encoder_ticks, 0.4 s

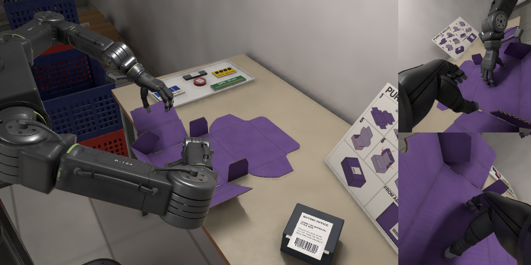R joints 72 39 -103 100 79 -30 -14, 464 -49 11, 2 3 -100, 29 96 3, 81, tips 12 -15 101, 17 88 104, 3 90 103, -11 92 101, -24 90 85. L joints 80 65 -92 129 64 -35 32, 441 106 168, 5 -26 -96, -71 67 -22, 51, tips 13 -7 104, 17 -71 105, 3 -71 105, -10 -72 102, -23 -74 92. Torso joints 722. Base. Camera 126 -819 802, 35 72 -60, 89 -46 -3
2870,2496,872,3185,2952,1702,1894,81,12,-15,101,17,88,104,3,90,103,-11,92,101,-24,90,85,2953,2783,998,3511,2771,1651,2411,51,13,-7,104,17,-71,105,3,-71,105,-10,-72,102,-23,-74,92,722,0,0,2048

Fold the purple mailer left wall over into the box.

2855,2485,864,3159,2967,1708,1870,76,12,-4,105,17,86,105,4,89,105,-11,92,101,-24,90,85,2988,2705,962,3344,3078,1662,1998,22,13,-24,105,17,-58,105,3,-59,105,-10,-60,102,-23,-62,92,721,0,0,2048
